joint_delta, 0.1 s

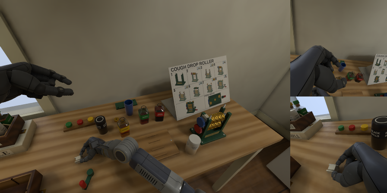R joints -20 31 -39 78 35 -44 45, 390 281 29, -34 70 -63, 90 44 0, 7, tips 15 31 124, 15 63 125, 6 44 70, -10 40 62, -21 39 56. L joints 54 79 -9 128 81 -115 99, 378 204 402, 41 -71 -57, -87 -50 0, 18, tips 15 -24 124, 15 -70 125, 7 -43 74, -10 -40 66, -22 -39 60. Torso joints 550. Base. Camera 119 5 583, 78 3 -63, 4 -100 0

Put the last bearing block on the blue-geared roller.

R507507505523499471508493t502519494i503482493m500500497r500500497l500501498 L500500500500500500500499t500500500i500500500m500500500r500500500l500500500 B500500500
